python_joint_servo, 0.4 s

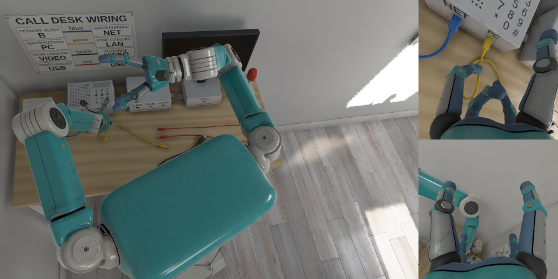R joints 84 30 -20 128 66 -64 134, 305 52 630, 27 96 -7, 96 -27 -4, 126, tips 0 -73 123, 72 0 123, 0 72 123, -72 0 123. L joints 109 17 -141 88 48 -10 -80, 540 62 79, 41 -27 -87, 69 -54 49, 63, tips 0 93 111, 22 0 123, 0 17 79, -21 0 123. Torso joints 483. Base. Camera -116 159 1196, 30 -35 -89, -54 -83 15
right.servo_j([1.468, 0.531, -0.352, 2.234, 1.154, -1.122, 2.338])
right.gripper.move(0.126)
right.move_thumb(0.000, -0.073, 0.123)
right.move_index(0.072, 0.000, 0.123)
right.move_middle(0.000, 0.072, 0.123)
right.move_ring(-0.072, 0.000, 0.123)
left.servo_j([1.895, 0.300, -2.457, 1.531, 0.839, -0.181, -1.389])
left.gripper.move(0.063)
left.move_thumb(0.000, 0.093, 0.111)
left.move_index(0.022, 0.000, 0.123)
left.move_middle(0.000, 0.017, 0.079)
left.move_ring(-0.021, 0.000, 0.123)
torso.move(0.483)
base.move(0.000, 0.000, 0.000)

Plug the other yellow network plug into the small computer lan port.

left.servo_j([1.956, 0.290, -2.502, 1.612, 0.725, -0.072, -1.499])
left.gripper.move(0.062)
left.move_thumb(0.000, 0.093, 0.110)
left.move_index(0.023, 0.000, 0.122)
